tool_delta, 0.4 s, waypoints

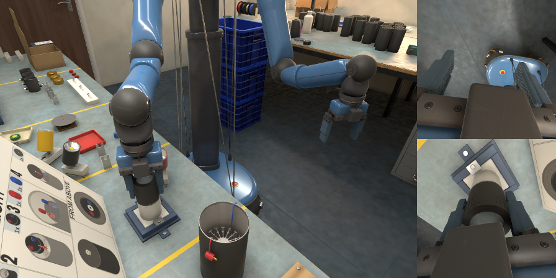R -154 455 461, 0 100 1, -97 0 -23, 57. L 420 466 708, 0 100 0, -99 0 -13, 94. Base. Camera 560, 0 56 83, 100 1 0

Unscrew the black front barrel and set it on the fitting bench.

R501500498499501399491 L500500500 B500500500
